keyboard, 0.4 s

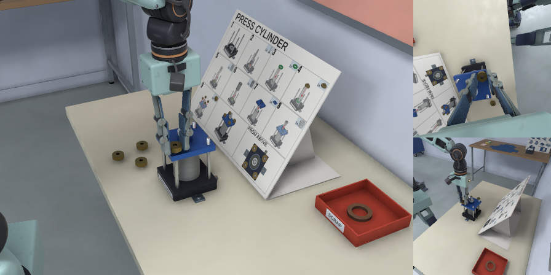R -69 533 828, 0 100 0, -89 0 -45, 27. Base. Camera 1474, -1 54 84, 100 1 0

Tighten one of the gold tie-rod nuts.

> e7 z15
